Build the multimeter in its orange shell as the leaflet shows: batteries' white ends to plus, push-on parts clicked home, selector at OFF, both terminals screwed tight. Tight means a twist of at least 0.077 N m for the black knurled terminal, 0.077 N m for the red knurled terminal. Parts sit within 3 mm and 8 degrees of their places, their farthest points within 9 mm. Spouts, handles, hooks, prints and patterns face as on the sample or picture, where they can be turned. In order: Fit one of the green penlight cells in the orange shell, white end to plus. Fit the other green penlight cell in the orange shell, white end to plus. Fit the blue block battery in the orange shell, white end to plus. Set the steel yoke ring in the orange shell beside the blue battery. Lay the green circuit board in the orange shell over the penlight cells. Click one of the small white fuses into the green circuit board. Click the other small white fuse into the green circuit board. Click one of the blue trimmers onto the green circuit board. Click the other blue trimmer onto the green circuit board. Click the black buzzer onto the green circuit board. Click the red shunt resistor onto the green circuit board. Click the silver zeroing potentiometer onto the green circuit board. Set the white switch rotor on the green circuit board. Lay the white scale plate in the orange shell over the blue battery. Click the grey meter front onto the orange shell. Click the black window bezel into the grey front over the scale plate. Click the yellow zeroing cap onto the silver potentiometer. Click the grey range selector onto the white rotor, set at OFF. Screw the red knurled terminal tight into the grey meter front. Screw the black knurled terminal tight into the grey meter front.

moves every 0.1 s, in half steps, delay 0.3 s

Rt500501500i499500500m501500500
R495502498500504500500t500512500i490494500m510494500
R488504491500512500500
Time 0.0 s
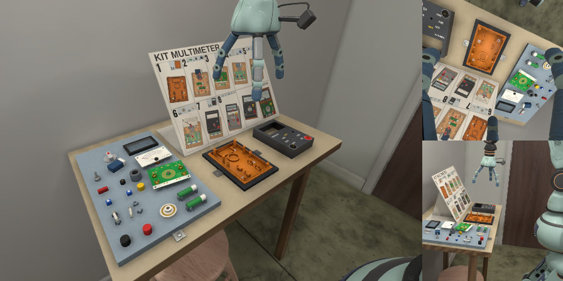C534 R520540369500600500413500451142t500418647i571541647m429541647e548432300

R478514487500522500500t500511499i491495499m509495499
R470530481500530500500t500507499i491495499m509495499
R465542481500534500500t500506500i490495500m510495500
R467544480500536500500t500505500i490494500m510494500
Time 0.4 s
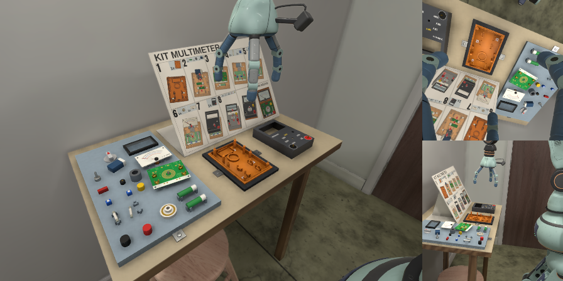C534 R518540367500600500410500457126t500429647i561535647m439535647e548432300

R467546480500536500500t500506500i489494500m511494500
R467546480501536502500t500507500i490494500m510494500
R467546480501536502500t500508500i490494500m510494500
R467544480500536500500t500508500i490494500m510494500
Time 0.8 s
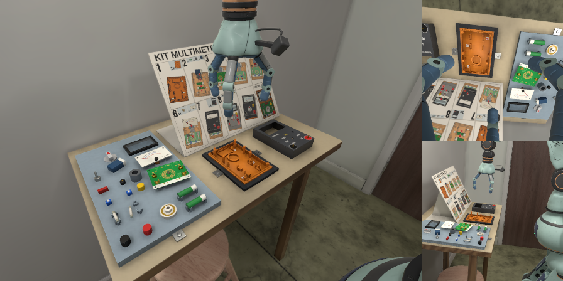C534 R511549363501600500402501481104t500437647i550529647m450529647e544433302

R467544480500534500500t500509500i490494500m510494500
R467546480501534502500t500509500i490494500m510494500
R467546480499536503500t500510500i490494500m510494500
R467546480498536501500t500512500i490494500m510494500
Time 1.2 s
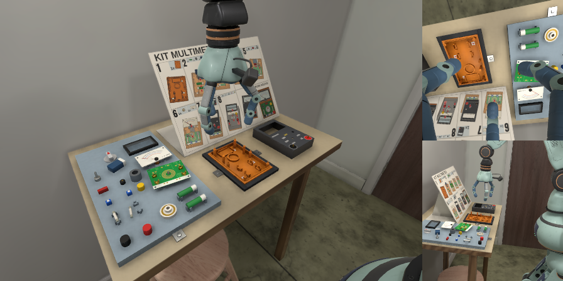C534 R504559359501600500400501508079t500446646i539522647m461522647e539436306

R468544482500536500500t500512500i490494500m510494500
R468544482500536500500t500512500i496497500m505497500
R467546480501536502500t500512500i495497500m505497500
R467546480501536502500t500506500i499499500m501499500
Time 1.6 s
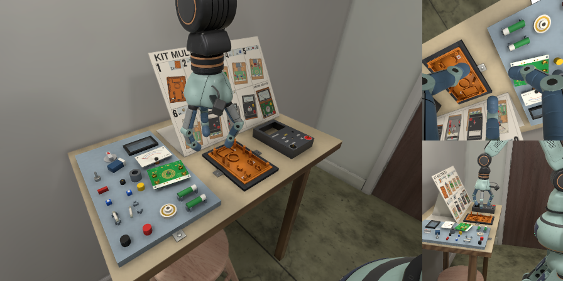C534 R497569354501600500406501534053t500459647i527516647m473516647e533440310

R469546479500536500500t500508497i486492494m514492494
R468546482500534500500t500504500i499500500m501500500
R471546483501534502500t500510497i488493495m512493495
R475544483501532502500t500519492i480489488m520489488
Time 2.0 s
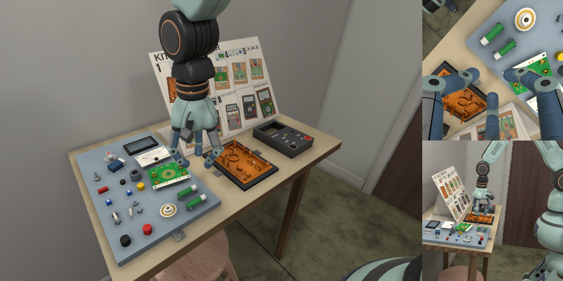C534 R490579350500600500419500558037t500471647i522512647m478512647e526445314

R483536487500526500500t500499501i505503502m495503502
R491526493500518500500
R496514499i514509507
hold
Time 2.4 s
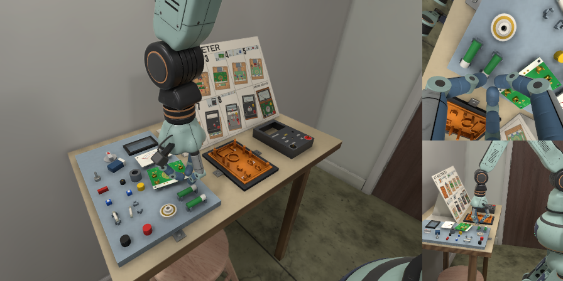C534 R484589346500600500435500576002t500487641i506503639m494503639e518451317

hold
R502500499
R502508499
R504514501500502500500
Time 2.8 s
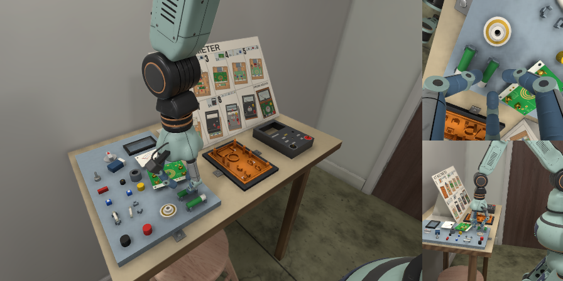C534 R483592346500600500440500580032t500476646i520512647m479512647e515453318

R503518501
R501518502
R500514500
R500506500
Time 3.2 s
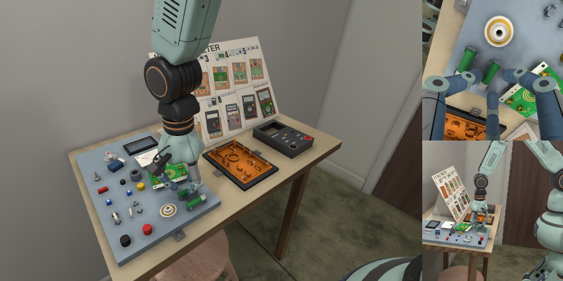C534 R484594346500600500440500580033t500476646i521512647m479512647e515454319

hold
hold
Rt500505500i495497500m504497500
hold
Rm505497500
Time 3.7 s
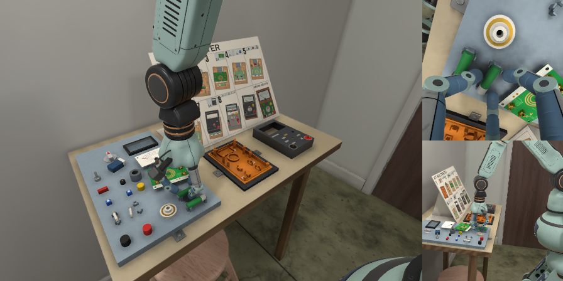C534 R484596346500600500440500580033t500476646i521512647m479512647e514456320

Rt500499500i495497500m505498500
Rt500499500i495497500m505498500
Ri495497500m505497500
Ri495497500m505497500
